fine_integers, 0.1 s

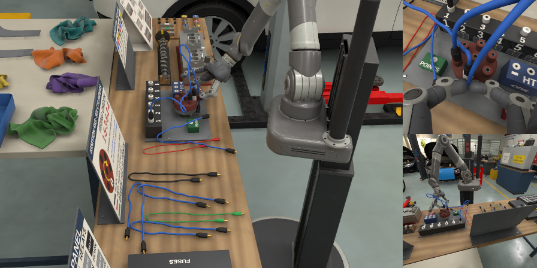R 463 -202 95, 58 40 -71, 57 -82 0, 0, tips 0 -15 158, 30 121 159, 0 8 160, -30 119 162. Base. Camera 198 1501 1171, 11 -79 -60, -99 -17 3
46255,-20156,9483,-25861,-8097,-10719,0,0,-1456,15811,3034,12142,15947,0,807,16012,-3034,11943,16173,0,0,0

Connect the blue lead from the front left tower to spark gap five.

46196,-20196,9477,-25861,-8098,-10724,0,0,161,14828,3034,11334,16559,0,-1699,14255,-3034,11196,16718,3,1,3
